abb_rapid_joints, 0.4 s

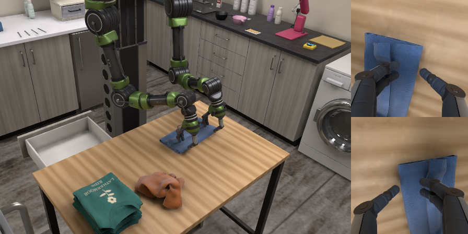R joints -23 9 101 -9 -84 -162, 500 -50 866, -21 -3 -98, -97 -7 21, 39, tips 0 -28 145, 12 28 147, -12 27 147. L joints -13 2 110 -12 -87 -158, 477 146 866, -21 -2 -98, 96 20 -21, 39, tips 0 29 146, 12 -27 146, -12 -27 147. Torso joints 637. Base. Camera 1402 -923 1851, -62 55 -56, 64 77 5
T_ROB_R: MoveAbsJ [-23.5,9.3,101.4,-9.4,-84.2,-162.4], vmax, fine, tool0;
T_ROB_R: g_MoveTo 38.9;
T_ROB_R: Set_thumb [0.0,-28.5,145.5];
T_ROB_R: Set_index [11.5,27.7,146.8];
T_ROB_R: Set_middle [-11.5,27.5,146.7];
T_ROB_L: MoveAbsJ [-12.8,2.3,109.9,-12.2,-87.0,-158.0], vmax, fine, tool0;
T_ROB_L: g_MoveTo 38.9;
T_ROB_L: Set_thumb [0.0,28.7,145.6];
T_ROB_L: Set_index [11.5,-27.1,146.4];
T_ROB_L: Set_middle [-11.5,-27.5,146.6];
Set_torso [636.7];
Set_base [0.0,0.0,0.0];

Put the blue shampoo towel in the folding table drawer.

T_ROB_R: MoveAbsJ [-23.5,8.6,100.7,-9.3,-82.5,-162.6], vmax, fine, tool0;
T_ROB_R: g_MoveTo 38.6;
T_ROB_R: Set_thumb [0.0,-28.3,145.5];
T_ROB_R: Set_middle [-11.5,27.3,146.7];
T_ROB_L: MoveAbsJ [-12.8,1.8,109.1,-12.2,-85.5,-157.7], vmax, fine, tool0;
T_ROB_L: g_MoveTo 39.4;
T_ROB_L: Set_thumb [0.0,28.9,145.6];
T_ROB_L: Set_index [11.5,-27.2,146.4];
T_ROB_L: Set_middle [-11.5,-27.3,146.4];
